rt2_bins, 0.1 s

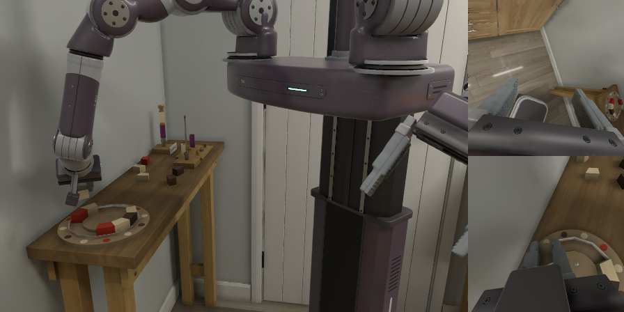R 429 -409 100, -18 -70 -69, -96 26 -1, 24. L 271 374 283, 55 -21 -81, 20 -91 37, 94. Base. Camera 637 569 463, -55 -78 -30, -82 57 -1

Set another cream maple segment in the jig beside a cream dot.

0 138 136 124 128 128 128 255 128 128 128 128 128 128 0 128 128 128
